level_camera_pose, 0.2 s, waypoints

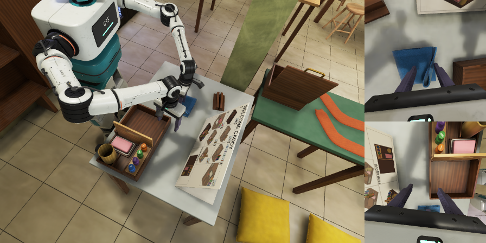R 13 785 457, 0 100 0, -83 0 56, 85. L 83 893 649, -4 99 -10, -37 -11 -92, 60. Base. Camera 935, 9 86 51, 99 -10 0
R503696364500600500417500556085 L521723412496599490463489408060 B500500500

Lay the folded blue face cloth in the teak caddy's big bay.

R503696364500600500417500555085 L518718402496599491463490408060
